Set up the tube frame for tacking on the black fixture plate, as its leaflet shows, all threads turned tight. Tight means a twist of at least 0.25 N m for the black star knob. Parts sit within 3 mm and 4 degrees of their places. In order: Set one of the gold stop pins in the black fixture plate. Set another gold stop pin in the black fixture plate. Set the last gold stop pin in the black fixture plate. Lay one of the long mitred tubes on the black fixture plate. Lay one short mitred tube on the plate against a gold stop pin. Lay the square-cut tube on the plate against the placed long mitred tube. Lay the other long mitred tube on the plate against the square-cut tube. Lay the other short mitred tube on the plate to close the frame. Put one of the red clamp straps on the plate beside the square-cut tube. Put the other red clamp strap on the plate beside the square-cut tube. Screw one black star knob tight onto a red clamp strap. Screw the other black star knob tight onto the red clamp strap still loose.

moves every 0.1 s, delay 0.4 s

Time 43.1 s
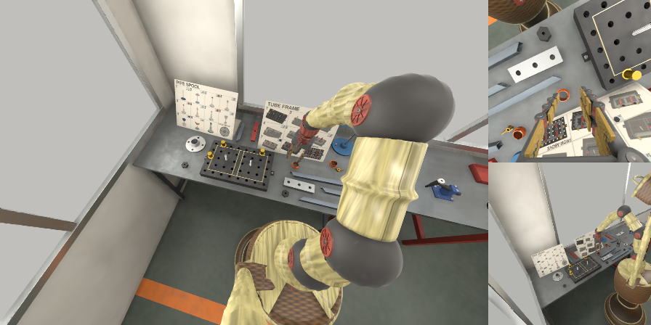C561 R572688361499600500426499567045e558543290

R550520474499534498500
R541525478499528498500
R526528486500520498500
R513528492500513499500
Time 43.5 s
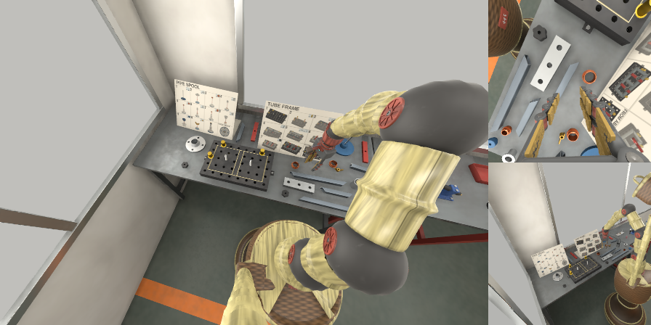C561 R593689351499600500477499597045e567542286

R504522497500506499500
R501513499
R499505499
hold
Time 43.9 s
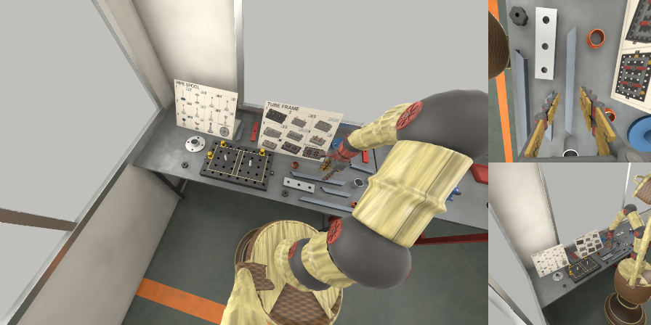C561 R610699342499600500518500598045e577547288

hold
hold
hold
hold
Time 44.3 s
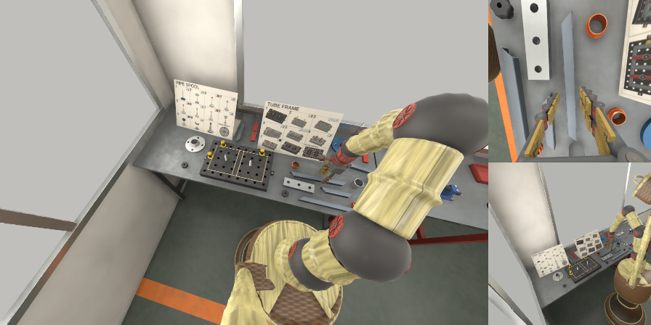C561 R611706341500600500523500597045e580550291

R498499500
hold
hold
R499498499
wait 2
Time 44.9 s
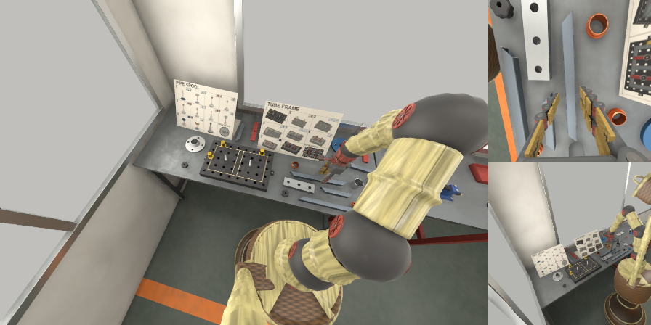C561 R611706341500600500523500597045e580550291

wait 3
R499503499
R499508500
R499515500
R499518500
R499515499
R499509499
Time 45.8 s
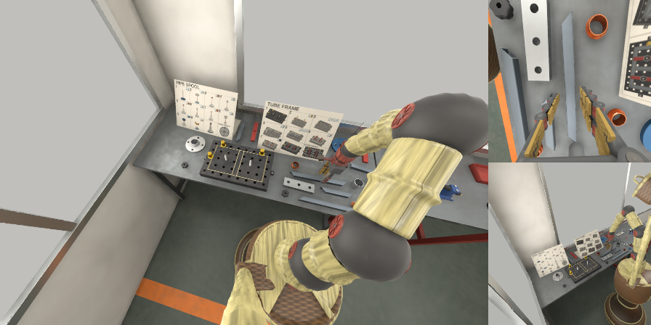C561 R611706342500600500523500597045e580551292

R499503500
R499500499
hold
R499498499500500500468
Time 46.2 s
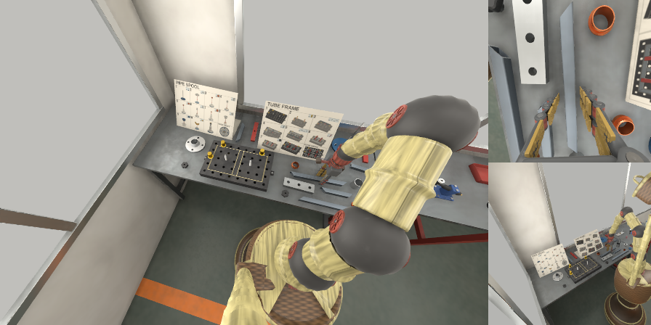C561 R611713341500600499523501597045e582555295

hold
hold
hold
hold
hold
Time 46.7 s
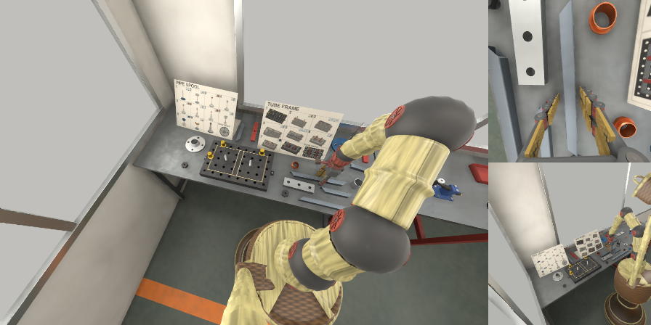C561 R611715342500600500523500597045e583556296

hold
hold
hold
hold
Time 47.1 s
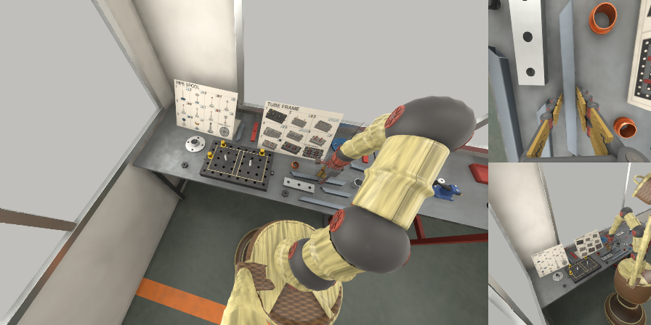C561 R611715342500600500523500597027e582556296

R499492499
R499483499
R495466502
R487453505
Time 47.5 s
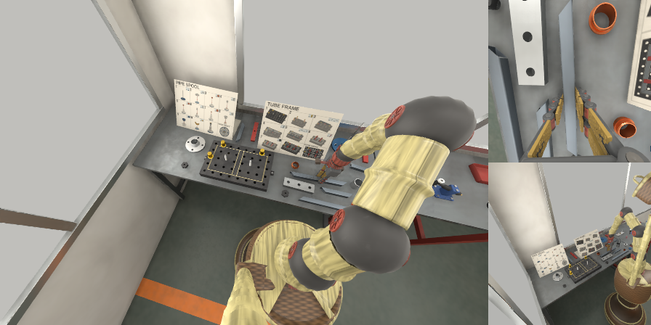C561 R611715342500600500523500597025e582556296

R471449510
R455453516
R442464521499501500500
R437473524
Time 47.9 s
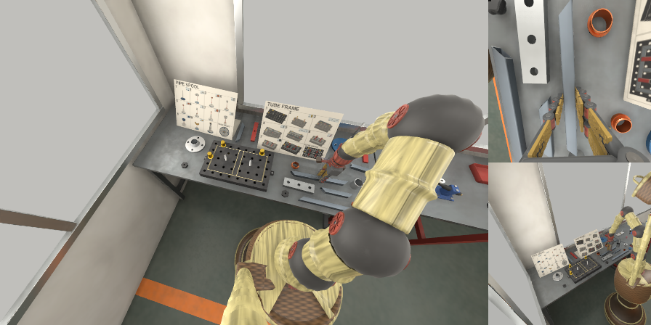C561 R610709341500600500523500597024e580552292

R434483524
R433487524
R432492524
R432495524501500501500
